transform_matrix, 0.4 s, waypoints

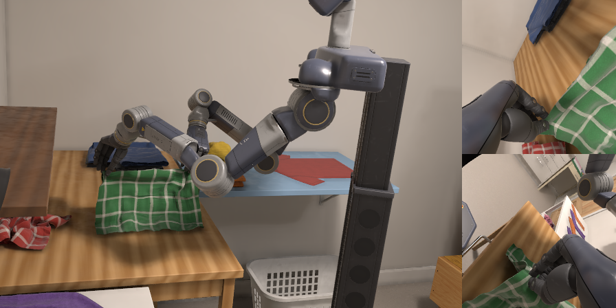R 432 -51 982, 20 10 -98, -46 89 0, 0, tips 16 35 124, 21 46 124, 2 47 125, -12 46 122, -28 49 110. L 673 77 983, 35 16 -92, -49 87 -4, 0, tips 17 -41 125, 23 -54 127, 3 -49 125, -12 -47 122, -28 -49 109. Base. Camera 66 1504 1493, 15 -95 -27, -98 -18 9
right matrix: -0.866 -0.460 0.196 0.432 -0.449 0.888 0.102 -0.051 -0.221 0.000 -0.975 0.982; gripper: 0.000; thumb: 0.016 0.035 0.124; index: 0.021 0.046 0.124; middle: 0.002 0.047 0.125; ring: -0.012 0.046 0.122; little: -0.028 0.049 0.110
left matrix: -0.800 -0.485 0.353 0.673 -0.461 0.873 0.156 0.077 -0.384 -0.038 -0.922 0.983; gripper: 0.000; thumb: 0.017 -0.041 0.125; index: 0.023 -0.054 0.127; middle: 0.003 -0.049 0.125; ring: -0.012 -0.047 0.122; little: -0.028 -0.049 0.109
base: 0.000 0.000 0.000

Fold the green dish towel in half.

right matrix: -0.856 -0.461 0.235 0.422 -0.444 0.888 0.122 -0.033 -0.265 0.000 -0.964 1.023; thumb: 0.019 0.065 0.109; index: 0.018 0.029 0.115; middle: 0.005 0.038 0.120; little: -0.028 0.050 0.110
left matrix: -0.782 -0.485 0.392 0.664 -0.451 0.874 0.181 0.093 -0.431 -0.035 -0.902 1.023; thumb: 0.020 -0.076 0.106; index: 0.018 -0.030 0.116; middle: 0.005 -0.041 0.120
